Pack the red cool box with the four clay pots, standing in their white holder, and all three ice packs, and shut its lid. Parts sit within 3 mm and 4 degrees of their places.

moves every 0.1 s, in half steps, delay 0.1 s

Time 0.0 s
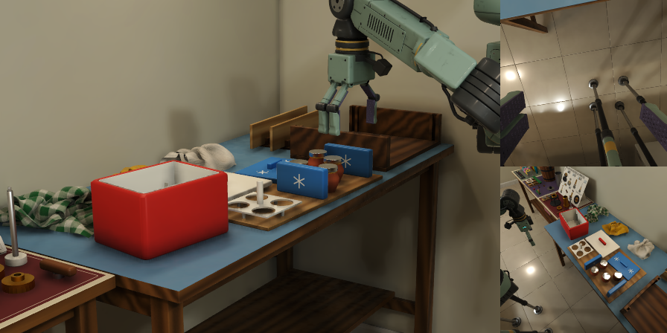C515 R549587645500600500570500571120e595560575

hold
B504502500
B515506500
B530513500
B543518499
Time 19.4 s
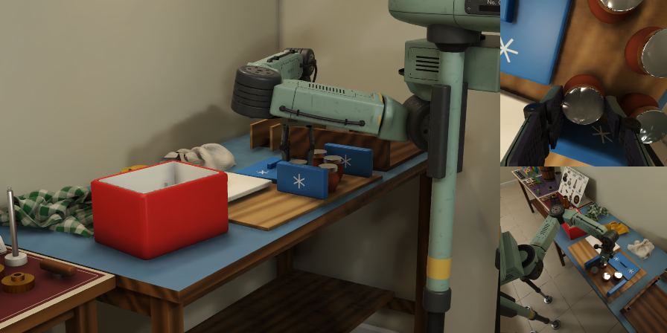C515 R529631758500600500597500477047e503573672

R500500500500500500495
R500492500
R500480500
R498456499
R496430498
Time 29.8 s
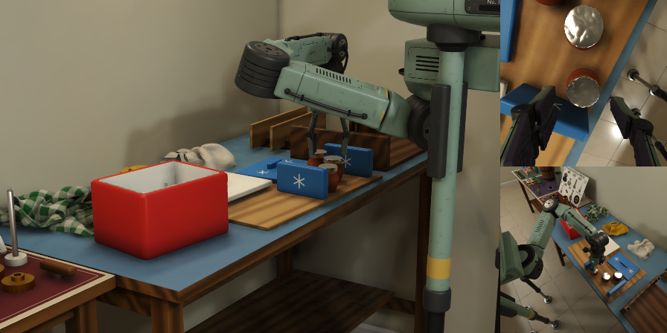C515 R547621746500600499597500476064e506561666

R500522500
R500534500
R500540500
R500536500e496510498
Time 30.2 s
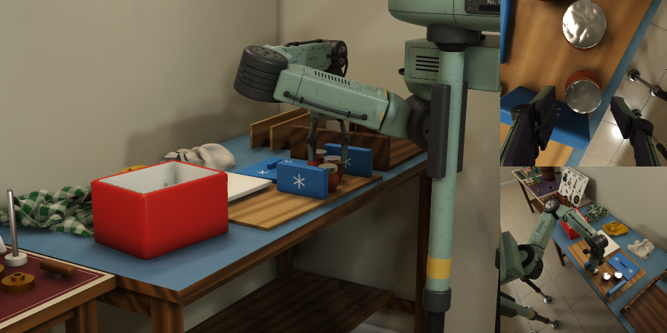C515 R547626746500600499597500476064e505563667

R500526500
R500514500
hold
hold
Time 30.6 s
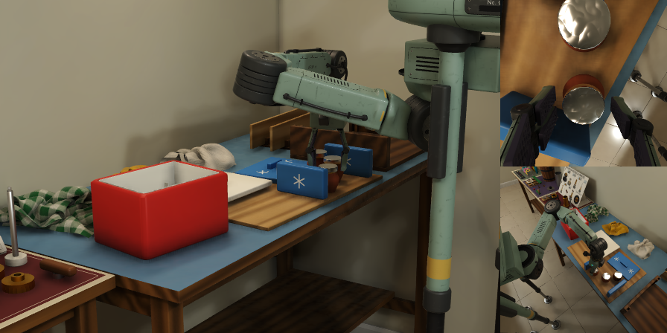C515 R547631746500600499597500476064e505565667

R500500500502500501480
hold
hold
hold
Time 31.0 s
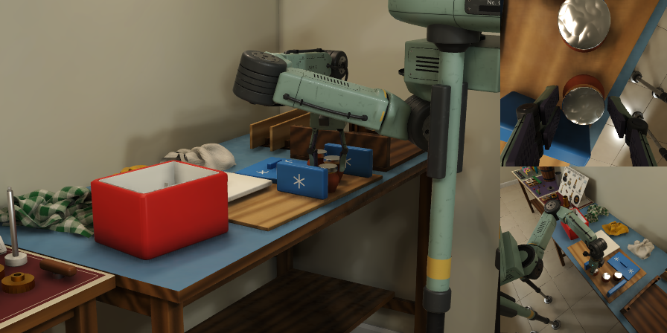C515 R547631746500600500597500476053e505565667

hold
hold
R500496500
R500484500500500500495
R498468499
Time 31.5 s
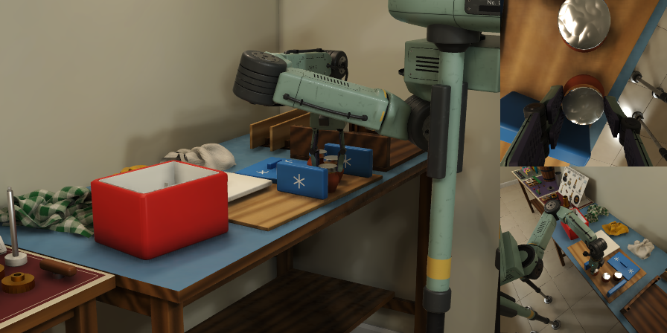C515 R547630746500600500597500476047e505565667

R497440496
R496416495e511466488
R491404491e515460483
R485406486e514464476
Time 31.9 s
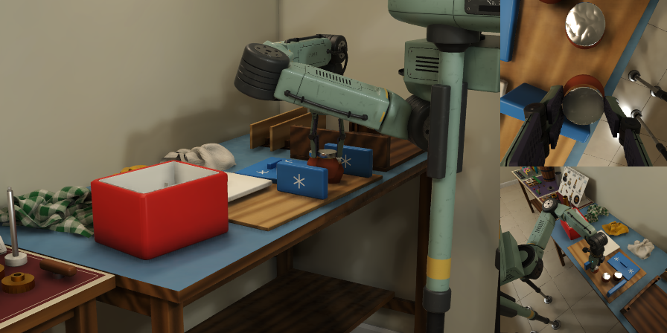C515 R546619746500600500597501476046e506560665

R469410473498496499500e513474462
R456422459498492499500e514480446
R439450444500486500500e512498428
R426474433500482500500e514512415
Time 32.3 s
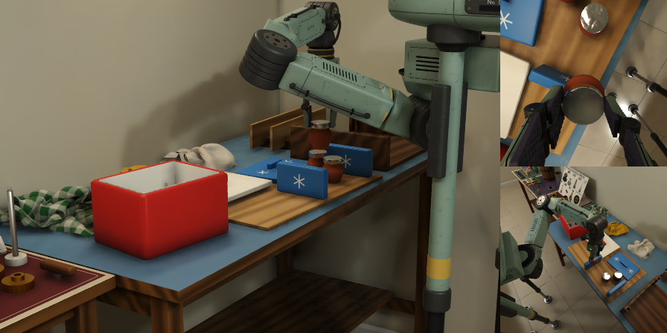C515 R540600740500600500598500479046e509554657

R422490429498478499500e515520413
R419494425498478499500e520520416
R421494426499476502500e523518420
R421494426499474502500e525516429
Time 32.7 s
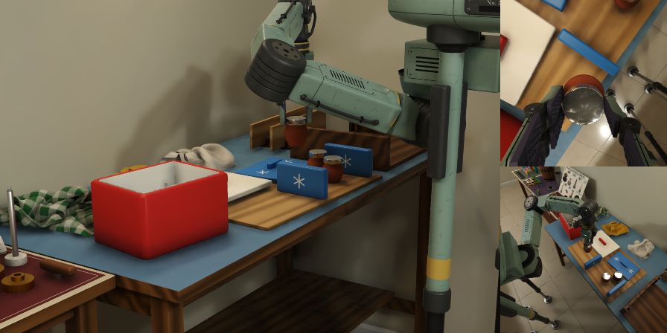C515 R522596724501600500600499496046e514559634

R418494427499474502500e529510434
R418496427499474502500e543484437
R419496425500472500500e544480444
R419494425500472500500e535492453
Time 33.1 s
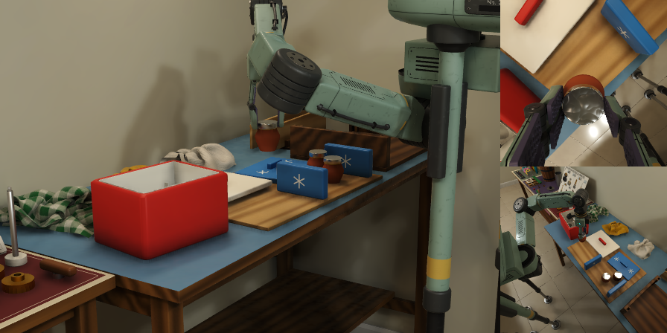C515 R507595710500600501599500513046e519559624

R420496428499472502500e524504465
R418498427497472501500e519508472
R422498429499474502500e516506477
R420498428499474502500e514504480
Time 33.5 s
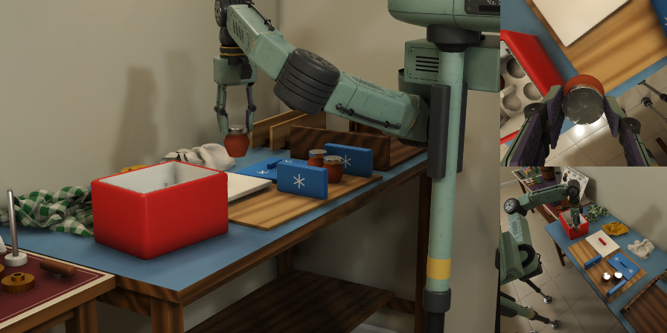C515 R490594694501600500594499533046e525559615

R419498425499474502500e509504487
R418498427500476500500e503504495
R420500428499478502500e501504498
R418500427499480502500e496502503
